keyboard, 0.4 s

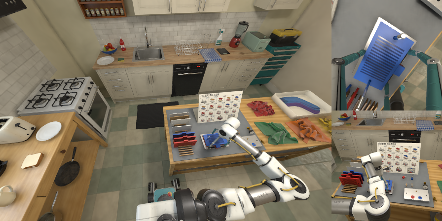R 433 933 372, 0 100 0, 12 0 -99, 142, tips 0 -78 200, 67 39 200, -66 38 200. Base. Camera 992, 0 79 61, 100 1 0

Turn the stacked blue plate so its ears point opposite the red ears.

> x6 thumb 0 -2 0 index -1 -1 0 middle 6 -4 -1
